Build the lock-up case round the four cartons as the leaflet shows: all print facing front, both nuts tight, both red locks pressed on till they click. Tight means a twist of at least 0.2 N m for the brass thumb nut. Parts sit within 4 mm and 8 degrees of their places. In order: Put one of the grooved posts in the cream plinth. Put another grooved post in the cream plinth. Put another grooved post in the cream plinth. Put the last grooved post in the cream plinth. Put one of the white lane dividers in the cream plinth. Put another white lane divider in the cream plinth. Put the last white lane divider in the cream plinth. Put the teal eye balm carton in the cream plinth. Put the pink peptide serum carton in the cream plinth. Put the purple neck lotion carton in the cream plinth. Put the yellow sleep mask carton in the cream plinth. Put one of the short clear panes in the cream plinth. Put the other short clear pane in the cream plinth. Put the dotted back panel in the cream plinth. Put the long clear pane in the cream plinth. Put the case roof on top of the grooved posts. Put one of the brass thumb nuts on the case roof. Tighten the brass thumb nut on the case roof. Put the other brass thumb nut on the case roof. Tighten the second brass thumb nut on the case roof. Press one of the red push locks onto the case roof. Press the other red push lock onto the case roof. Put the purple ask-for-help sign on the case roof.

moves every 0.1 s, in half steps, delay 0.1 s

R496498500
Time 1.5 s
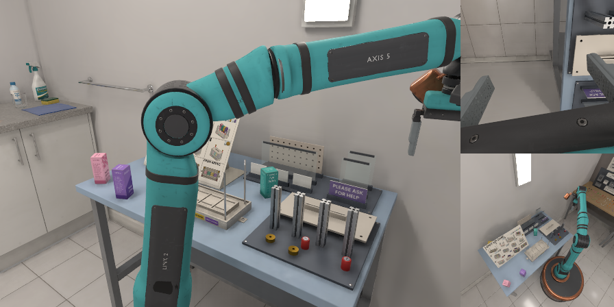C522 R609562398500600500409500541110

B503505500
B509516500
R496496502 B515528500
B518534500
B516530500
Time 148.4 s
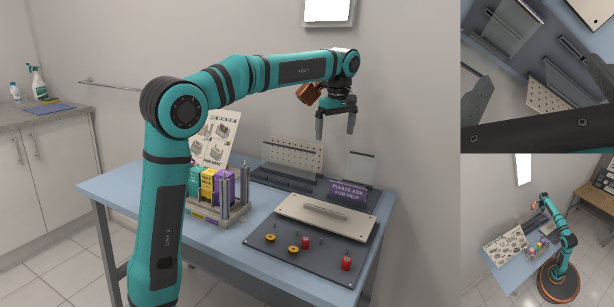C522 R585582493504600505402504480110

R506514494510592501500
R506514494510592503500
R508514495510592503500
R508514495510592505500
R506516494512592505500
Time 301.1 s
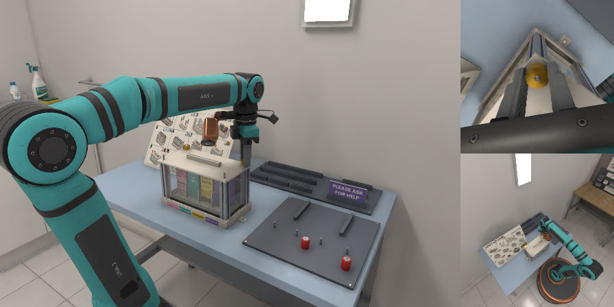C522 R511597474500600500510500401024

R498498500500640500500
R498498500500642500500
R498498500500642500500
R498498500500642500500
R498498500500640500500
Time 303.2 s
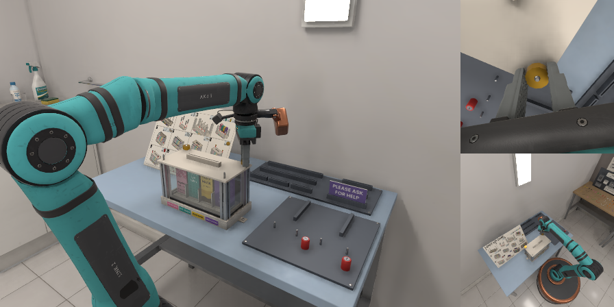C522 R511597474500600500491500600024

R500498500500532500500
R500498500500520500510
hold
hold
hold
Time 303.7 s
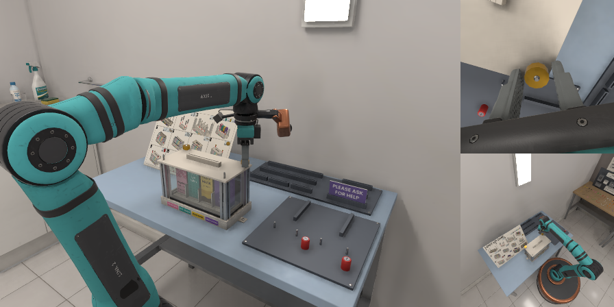C522 R511597474500600500506500600034

R498494498
R498482498
R500468496
R505460490
R516460479
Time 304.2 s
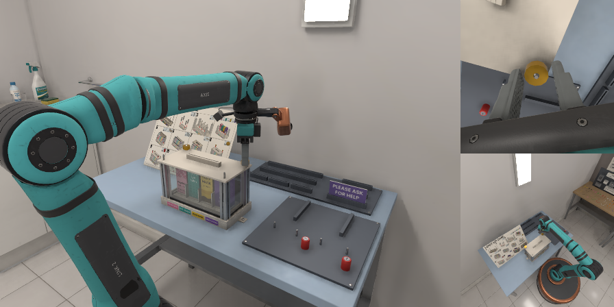C522 R511595474500600500507500600034

R533472452
R555488426500502500500
R573508399
R584524384500502498508
R591540376498502498500
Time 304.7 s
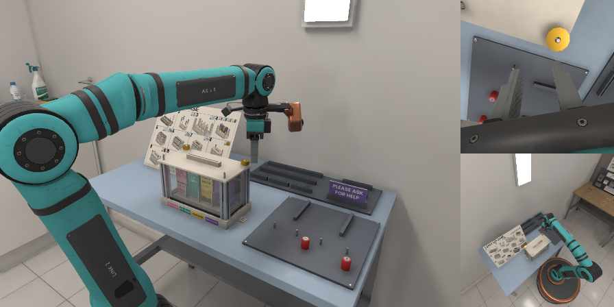C522 R521591461499600501507499600034

R591550376498502498500
R591560378
R587570382498502498500
R580578389
R571586401498502498500
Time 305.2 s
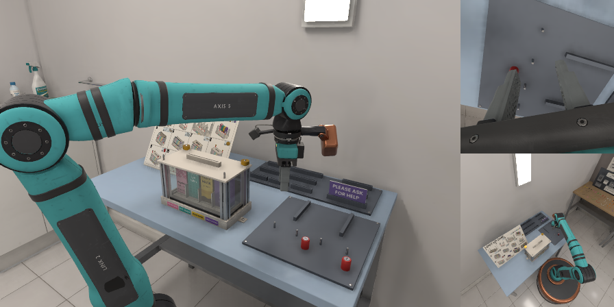C522 R538601439499600501509499600042

R556584422
R538580443
R522564467
R509548483
R505528492
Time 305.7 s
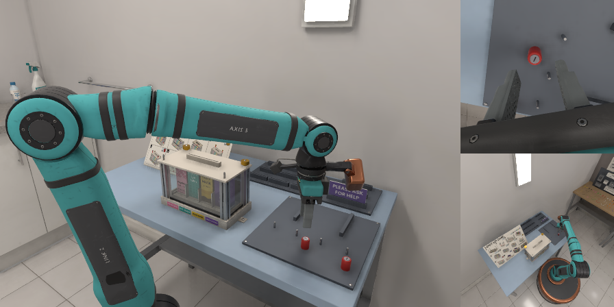C522 R549618423500600501510499600042

R500512496
hold
hold
R498510498
R498524498
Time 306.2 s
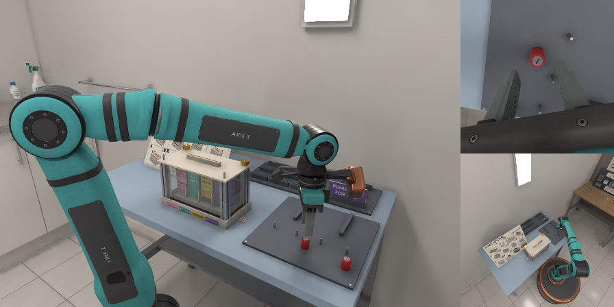C522 R549622422500600500509500600042

R498542498
R498552500
R498552500
R500546500
R498536498
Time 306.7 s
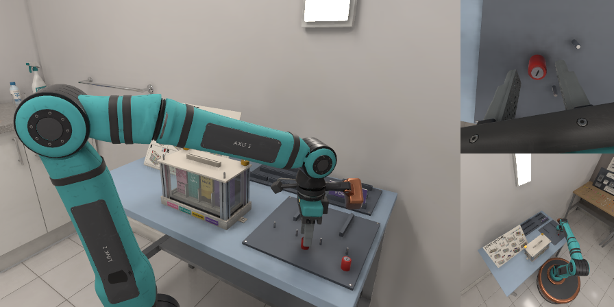C522 R549631422500600500509500600042

R498526498
hold
hold
hold
R498498500500500500460
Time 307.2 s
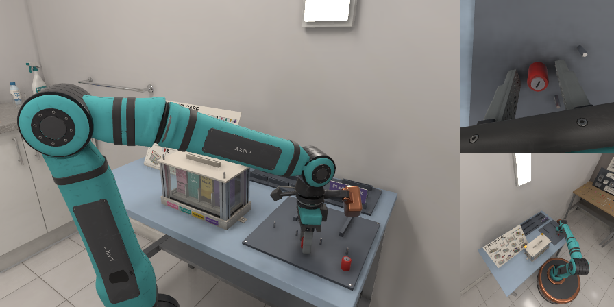C522 R549635422500600500509500600042

R498498500500500500460
R500498500500500500468
R500498498
hold
R498498498
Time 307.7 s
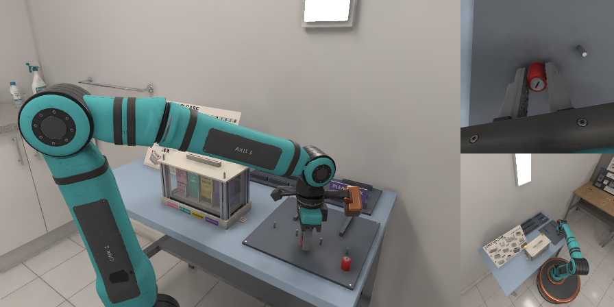C522 R549635422500600500509500600021

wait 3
R498480500
R496460500
R490424503
R481396509
R462372521
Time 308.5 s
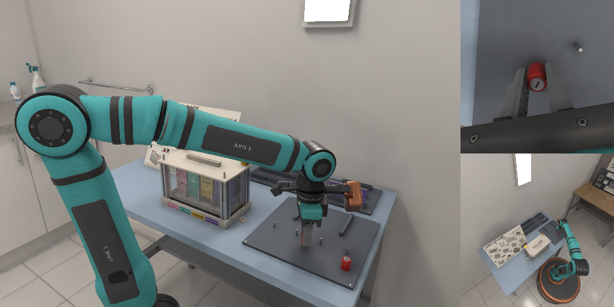C522 R549628423500600500509500600021

R444364532
R421370547
R404380555
R389396564
R381410570
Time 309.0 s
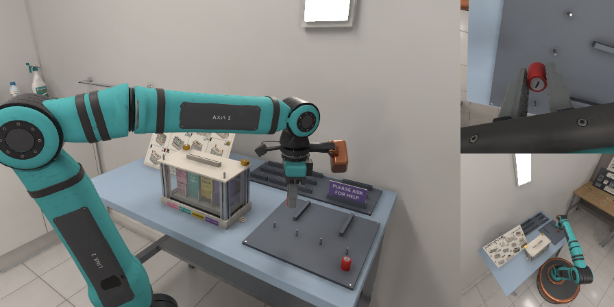C522 R537604430501600500509500600021

R375426573
R374436575
R377448574
R381458570
R383466568
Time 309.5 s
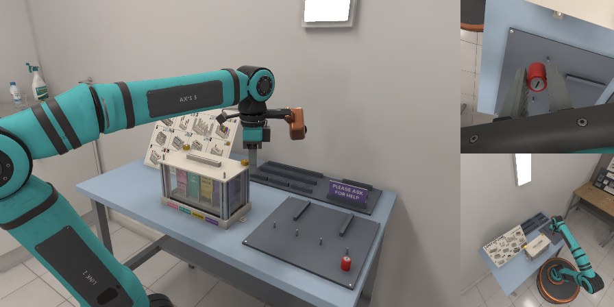C522 R512588445501600499509501600021

R387472566
R389476566
R391482565
R393486565
R393490563
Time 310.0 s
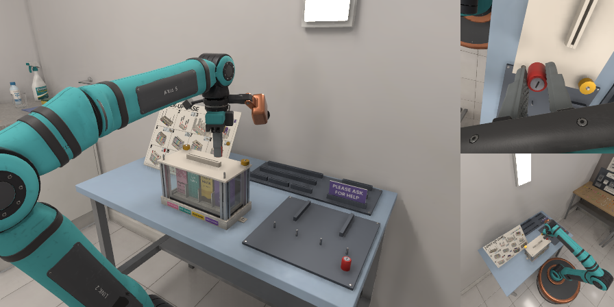C522 R487582461501600500509500600021

R393492565
R391494567
R387498568
R383502570
R387506568
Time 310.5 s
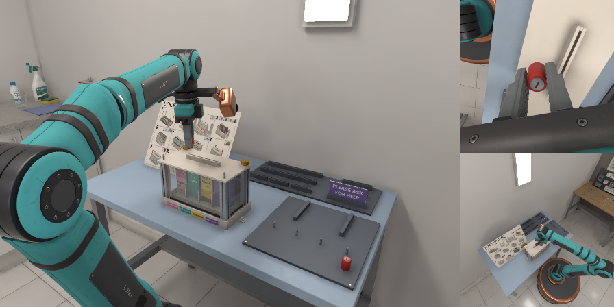C522 R467580473501600500509500600021

R397510561
R418514548
R441516534
R465514520
R483510509
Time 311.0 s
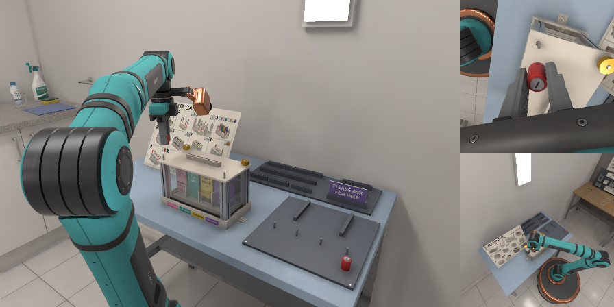C522 R447583485501600500509500600021

hold
R498500500
hold
hold
R498512498500498500500
R498524498
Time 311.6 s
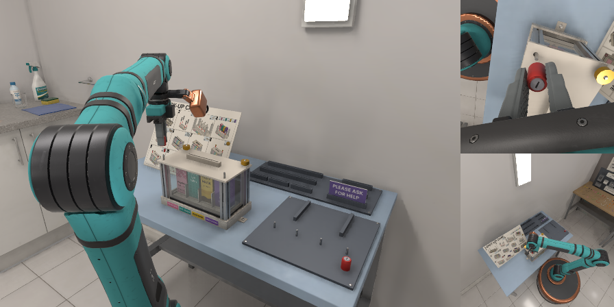C522 R445584486500600500509500600021

R498536498
R498540498
R498534498
R500524498
R500516498
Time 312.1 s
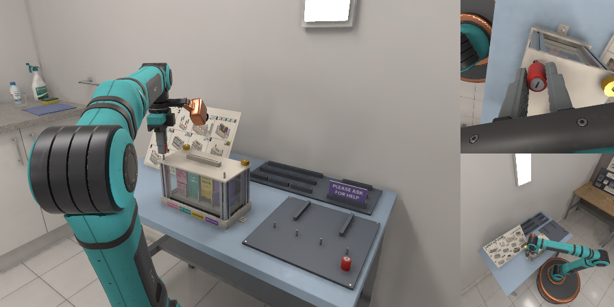C522 R445591486500600500509500600021

R500510498
R498506498
hold
hold
hold
R500508498
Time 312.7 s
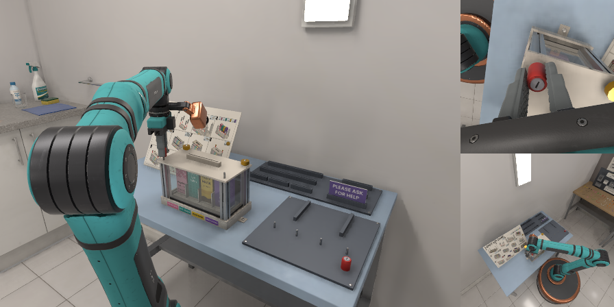C522 R445593486500600500509500600021

R500518498
R500522498
R500518498
R498514498
R498514498
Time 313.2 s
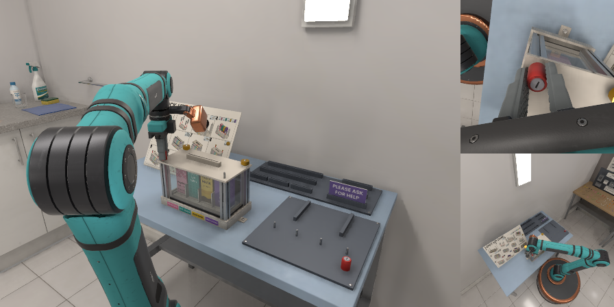C522 R445596486500600500509500600021

R500514498
hold
R500506500
R500498500
R500494500
R500490500
hold
R500488500
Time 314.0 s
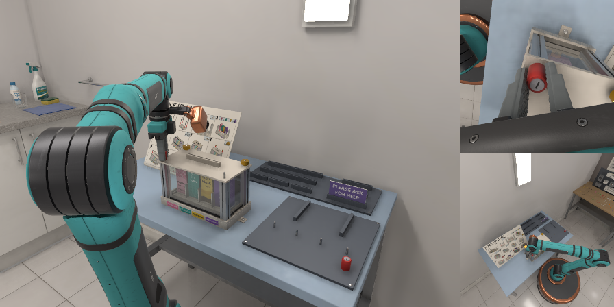C522 R445597486500600500509500600021

hold
hold
R500492500
R500496500500500500511
R500498500
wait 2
R498496498
R498480498
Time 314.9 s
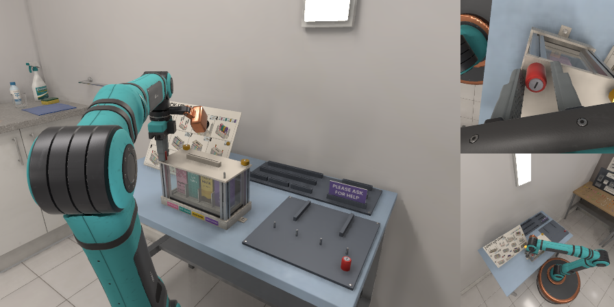C522 R445596486500600500509500600032

R498464498
R500450496
R507448492
R527452480
R551458465
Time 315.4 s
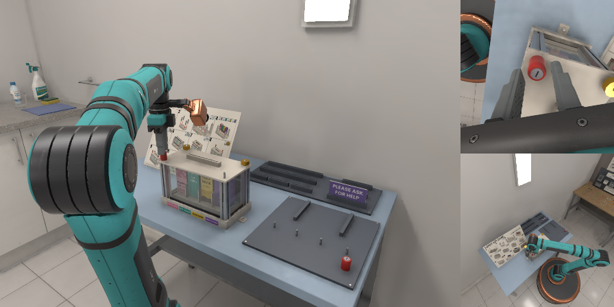C522 R446590486500600500509500600032

R578472445
R599482431500500500510
R608494423
R610504424500502498500
R608510425
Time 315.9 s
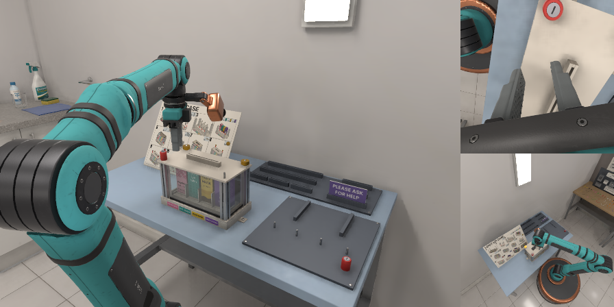C522 R463584474499600500509500600032

R605514429
R603514431
R601516433
R601518431
R601520431
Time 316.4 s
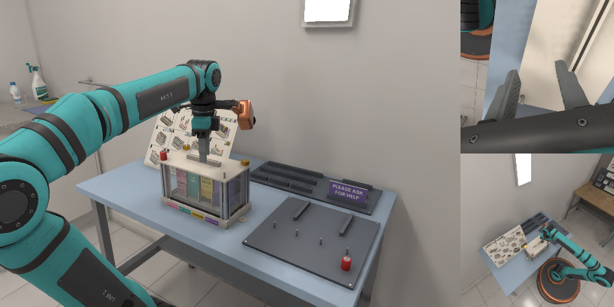C522 R485587460499600500509500600042

R603522429
R605524429
R607526427
R609528428
R613530426
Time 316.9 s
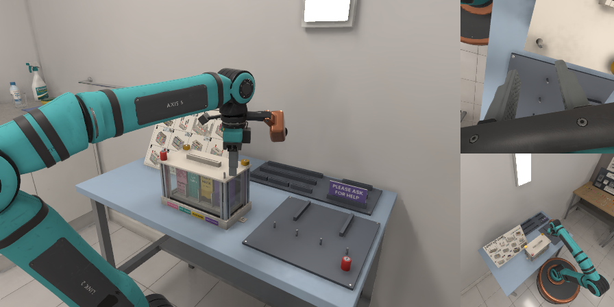C522 R504592447499600501510499600042

R620534420
R626538415
R633542409
R635546407
R637550407
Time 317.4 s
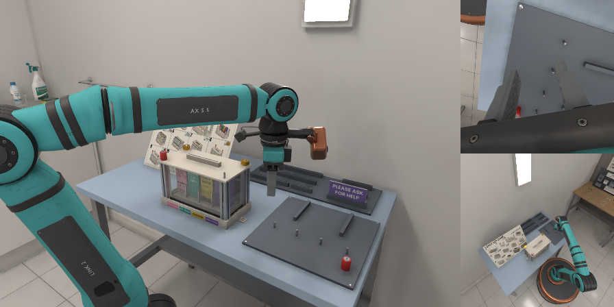C522 R531600428499600501510499600042

R635554407
R631558411
R624560415
R608560425
R589558438
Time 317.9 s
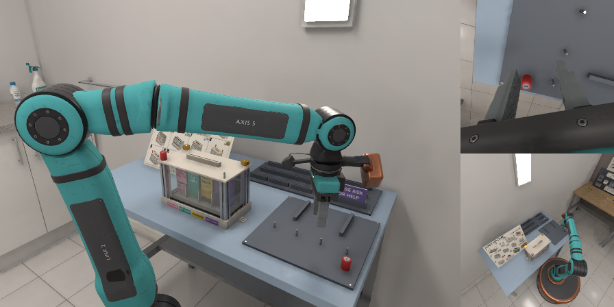C522 R558611410499600501510499600042

R563552456
R540544471
R519530485
hold
R500504498
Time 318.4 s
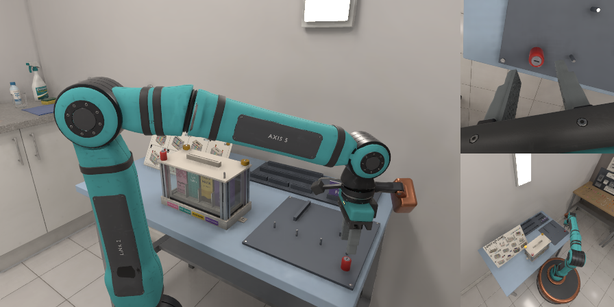C522 R569621403499600500510500600042

hold
hold
R498510498
R498524498
R498542498
R498552500
